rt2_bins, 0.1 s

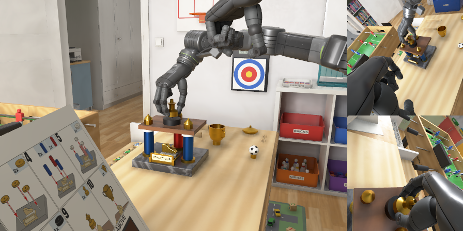R 559 -294 906, 0 0 -100, 87 50 0, 27, tips 15 25 124, 23 67 125, 6 67 125, -10 43 56, -22 42 51. L 449 24 1079, -12 -6 -99, -50 87 0, 28, tips 16 -17 107, 16 -76 108, 6 -44 74, -10 -40 66, -21 -39 60. Base. Camera 596 604 1125, -4 -97 -25, -100 5 0

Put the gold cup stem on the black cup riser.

0 128 128 127 128 128 128 222 128 128 128 128 128 128 128 128 128 128 128 128 128 128 128 128 128 128 128 128 128 182 128 128 128 128 128 128 128 128 128 128 128 128 128 128 128 128 128 128
